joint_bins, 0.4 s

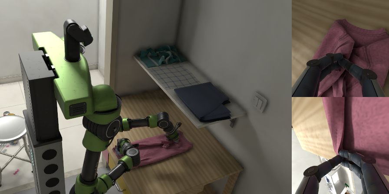R joints -25 -22 114 79 -62 101, 307 79 779, 0 66 -75, -11 -75 -65, 0, tips 0 -3 141, 12 6 144, -12 6 144. L joints -26 20 84 1 -67 126, 645 22 788, 37 39 -84, 39 -89 -24, 0, tips 0 4 142, 12 -3 144, -12 -7 145. Torso joints 548. Base. Camera -272 -1109 2104, 42 70 -58, 89 -45 10

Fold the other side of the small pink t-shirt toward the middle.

127 129 126 131 130 125 1 128 128 128 128 128 128 128 128 128 130 127 127 129 130 126 0 128 128 128 128 128 128 128 128 128 128 128 128 128
